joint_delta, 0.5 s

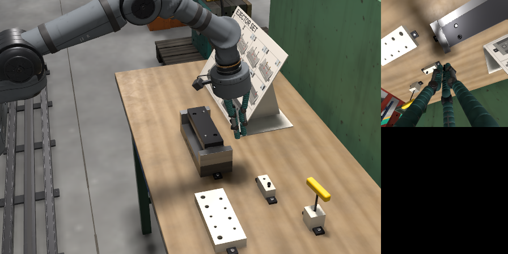R joints -6 0 65 63 -17 51 -22, 740 54 147, 15 -2 -99, -27 96 -7, 9. Torso joints 938. Base. Camera 335 -1057 966, 19 80 -56, 97 -25 -2

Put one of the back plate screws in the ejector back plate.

R437494476577491481662498 B500500500
